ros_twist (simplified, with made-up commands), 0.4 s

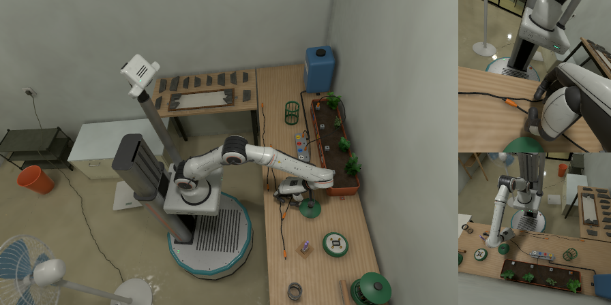R 553 -37 52, -4 -14 -99, -95 32 -1, 9, tips 24 45 155, 25 89 157, 9 62 105, -14 57 94, -30 55 85. Base. Camera 503 -638 1402, -18 55 -81, 98 10 -14

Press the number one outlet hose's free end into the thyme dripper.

twist: {linear: {x: -0.003, y: -0.022, z: -0.024}, angular: {x: -0.13, y: 0.05, z: 0.05}}
gripper: {position: 0.009}
thumb: {thumb_x: 0.000, thumb_y: 0.000, thumb_z: 0.000}
index: {index_x: 0.000, index_y: 0.000, index_z: 0.000}
middle: {middle_x: 0.000, middle_y: 0.000, middle_z: 0.000}
ring: {ring_x: 0.000, ring_y: 0.000, ring_z: 0.000}
little: {little_x: 0.000, little_y: 0.000, little_z: 0.000}
cmd_vel: {linear: {x: 0.000, y: 0.000}, angular: {z: 0.000}}
